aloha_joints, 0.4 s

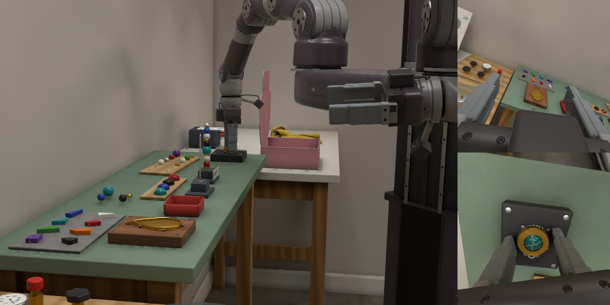R joints 98 69 12 57 0 41 -76, -16 -697 944, 0 1 -100, 38 93 0, 52. L joints 55 40 32 130 -92 -85 -11, 344 206 1161, 78 -62 -7, -60 -77 21, 94. Torso joints 881. Base. Camera 982 945 1245, -51 -84 -17, -86 52 1
[0.957, 0.700, 0.565, 2.270, -1.603, -1.482, -0.185, 1.00, 1.718, 1.209, 0.213, 1.002, -0.006, 0.722, -1.326, 0.56, 0.881, 0.000, 0.000, 0.000]

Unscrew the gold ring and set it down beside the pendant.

[0.957, 0.700, 0.565, 2.270, -1.603, -1.482, -0.185, 1.00, 1.719, 1.201, 0.224, 1.003, -0.006, 0.714, -0.449, 0.56, 0.881, 0.000, 0.000, 0.000]
